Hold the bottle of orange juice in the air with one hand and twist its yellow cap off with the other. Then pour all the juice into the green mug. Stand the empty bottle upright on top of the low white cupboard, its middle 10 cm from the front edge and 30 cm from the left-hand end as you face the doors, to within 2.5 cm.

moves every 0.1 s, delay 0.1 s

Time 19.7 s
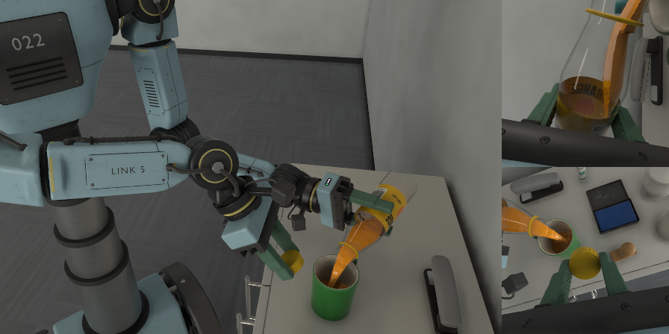C537 R516627357555582485475500403038e414569348 L562631383583494445520596519060e454632454

L498496498504500497500
L498496498504500496500
L497495498504500496500
L496494497505499495500
L496494496506499494500
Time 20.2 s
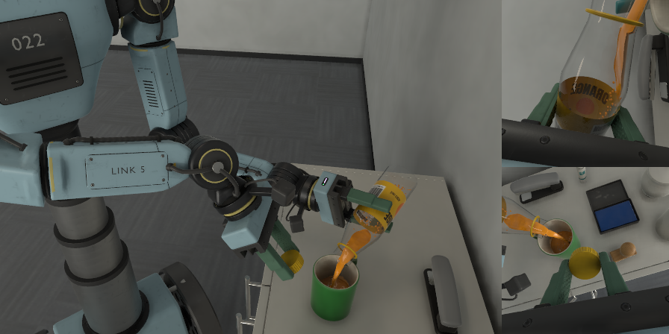C537 R516627357555582485475500403038e414569348 L561628382583492445526593526060e454632454

L496493496505500494500
L496494496505500495500
L496495496505500496500
hold
L499499499501500499500
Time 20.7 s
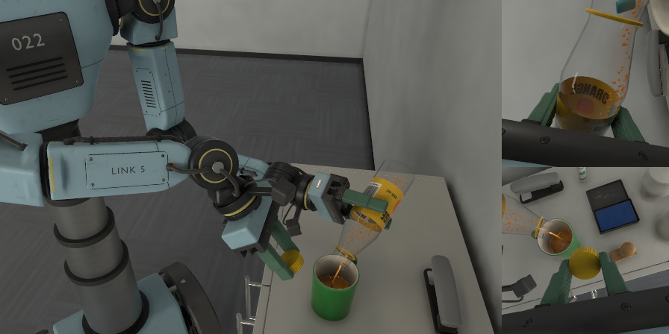C537 R516627357555582485475500403038e414569348 L558625379582490444535587535060e452632453

hold
hold
L502501502495500505500
L504502504489501510500
L506502506484501515500
